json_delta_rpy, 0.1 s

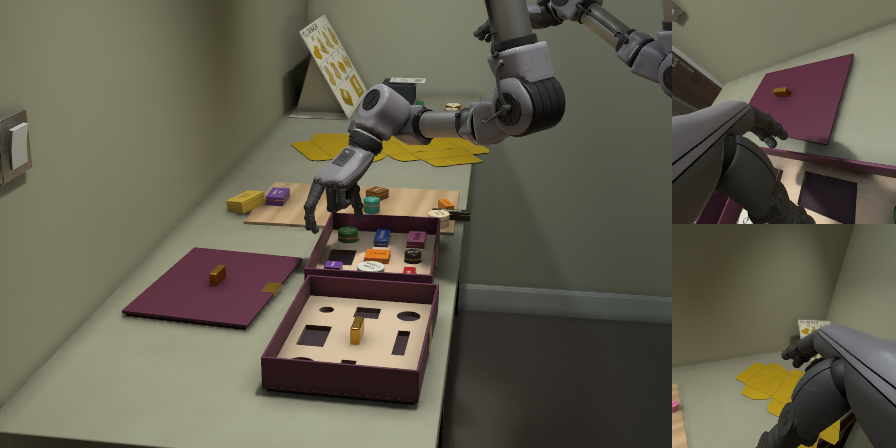R 431 -227 334, 38 42 -82, 92 -14 36, 96, tips 15 -12 123, 26 105 124, 5 106 125, -16 106 122, -40 102 103. L 235 355 95, -3 -2 -100, -3 -100 2, 88, tips 15 5 125, 25 -98 126, 5 -98 126, -11 -40 66, -27 -37 59. Base. Camera -1127 1328 676, 77 -55 -33, -58 -81 0

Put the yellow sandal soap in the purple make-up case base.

{"left": {"position": {"x": 22.5, "y": -0.5, "z": -0.1}, "rotation": {"roll": -0.3, "pitch": 0.7, "yaw": 2.3}}}
